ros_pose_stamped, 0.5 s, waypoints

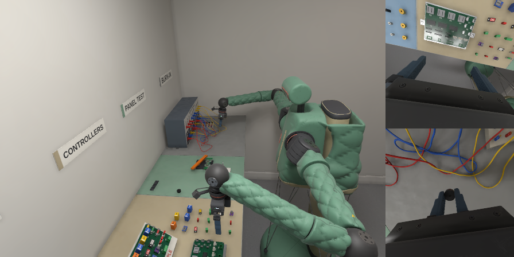R 601 -581 108, 17 0 -98, 1 -100 0, 23. L 456 699 256, 0 0 -100, 0 -100 0, 110. Base. Camera 336 1439 987, 23 -89 -40, -97 -21 -10
right_pose: {position: {x: 0.6015, y: -0.5806, z: 0.1079}, orientation: {x: -0.996, y: -0.004, z: -0.087, w: 0.001}}
right_gripper: {position: 0.0232}
left_pose: {position: {x: 0.4560, y: 0.6986, z: 0.2557}, orientation: {x: -1.000, y: -0.001, z: 0.001, w: 0.000}}
left_gripper: {position: 0.1100}
base: {forward: 0.0000, left: 0.0000, turn_left: 0.000}

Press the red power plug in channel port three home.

right_pose: {position: {x: 0.6043, y: -0.5915, z: 0.0380}, orientation: {x: -0.996, y: -0.004, z: -0.089, w: -0.001}}
right_gripper: {position: 0.0003}
left_pose: {position: {x: 0.4562, y: 0.6983, z: 0.2558}, orientation: {x: -1.000, y: -0.001, z: 0.001, w: 0.000}}
